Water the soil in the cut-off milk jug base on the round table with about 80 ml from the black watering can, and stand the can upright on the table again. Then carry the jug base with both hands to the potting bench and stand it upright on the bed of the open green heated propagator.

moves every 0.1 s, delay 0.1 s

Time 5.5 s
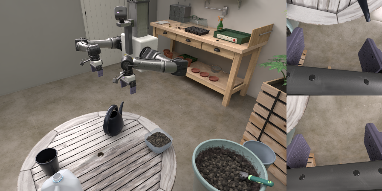C533 R412665585500600500439500579094e369632653 L475660517500600500439500579094e555627528

hold
B501500502
B503500509
B506500518
B510499528
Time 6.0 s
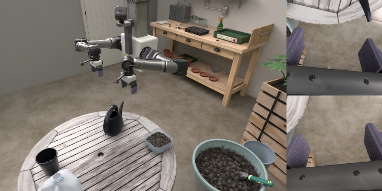C533 R412665583500600500438500578094e369632652 L477661516500600500438500578094e556627528

B514499536
B517499544
B519498552
B522497559
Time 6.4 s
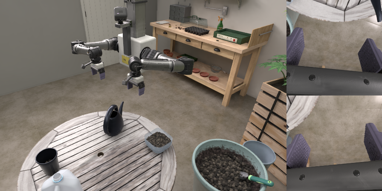C533 R417665571500600500429500570094e366632636 L489660512500600500429500570094e565627533

B525495565
B528493571
B530492575
B531490578
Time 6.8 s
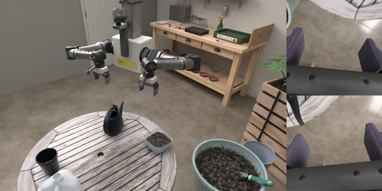C533 R427665553500600500416500555094e365632608 L509661509500600500416500555094e580627544

B531487581
B531484582
B530483583
B529481582
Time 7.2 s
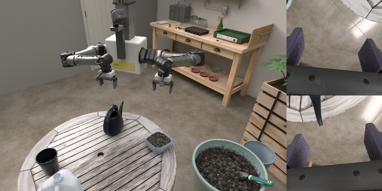C533 R441665536500600500406500533094e367632574 L531661513500600500406500533094e591627563

B527480580
B525479578
B522479574
B520479570
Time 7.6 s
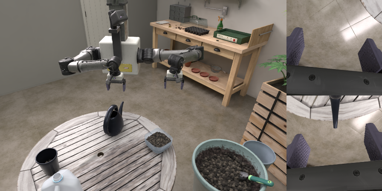C533 R456665525500600500400500510094e376632544 L549660525500600500400500510094e596627588

B517480564
B513482558
B511484551
B509486543
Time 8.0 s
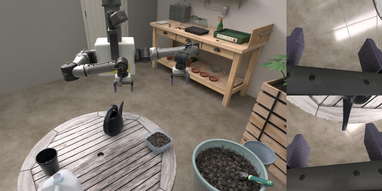C533 R468665522500600500400500491094e387632524 L560660538500600500400500491094e594627610

B506488534
B504491525
B503495517
B502498508
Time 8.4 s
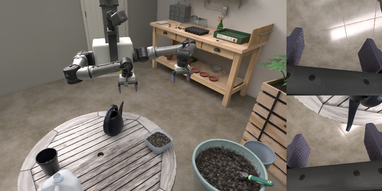C533 R474665522500600500402500482094e394632515 L564661547500600500402500482094e590627623

hold
hold
hold
hold
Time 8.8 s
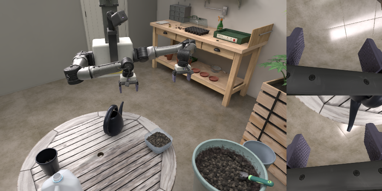C533 R475665522500600500402500481094e395632514 L564661548500600500402500481094e590627624

hold
hold
hold
R494500498501500498460
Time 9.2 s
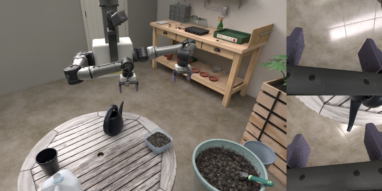C533 R475665521500600500402500481094e395632514 L564660548500600500402500481094e590627624

R489500494501501496460
R485500492502502491460
R484500492504502487460
R482500491505502484466
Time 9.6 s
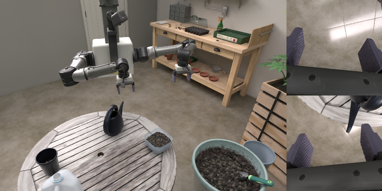C533 R470665519510599502402510483078e388634513 L564660548500600500402500481094e590627624

R480501491505502483500
R479501490505502483500
R478501490505503483500
R478501489505503483500
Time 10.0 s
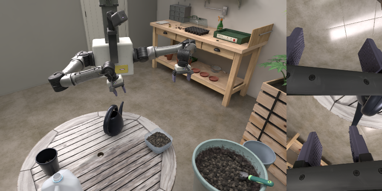C533 R462665515534594509407535487048e370643513 L564660548500600500402500481094e590627624

R477502489505502483500
R477503489505502482500
R477503489505502482500
R477504489506503483500
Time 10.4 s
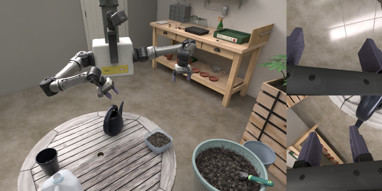C533 R452666510558580513420559494048e351654518 L564660548500600500402500481094e590627624

R477504489506503483500
R478505489505502483500
R479506489505502483500e471520522
R480507489505503483500
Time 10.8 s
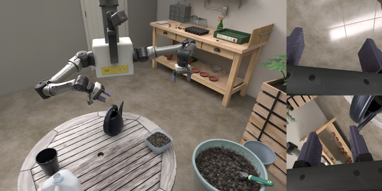C533 R442668506577562517437578502048e337665527 L564660548500600500402500481094e590627624

R481508490505503483500
R483510491505502482500
R485510491505502482500
R487511492505503483500
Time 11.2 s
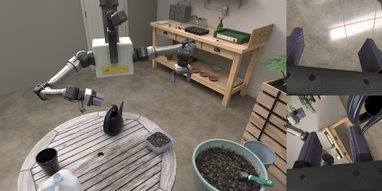C533 R434672501591538517460591510048e328674537 L564661548500600500402500481094e590627624

R489513493505503483500
R492515494505502483500
R495516494505502483500
R499520495505503483500
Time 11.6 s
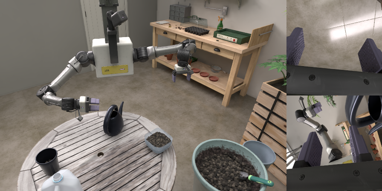C533 R429677498598513516484597518048e326686545 L564661548500600500402500481094e590627624

R502524497505503484500
R506525499503502489500
R508522500e510516505
R506513500500500499500e505506501
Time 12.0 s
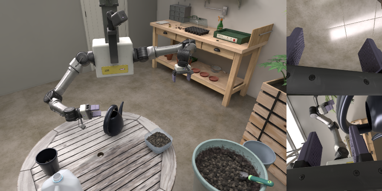C533 R431687497599493512504597524048e331701552 L564661548500600500402500481094e590627624

hold
R500501500
hold
hold
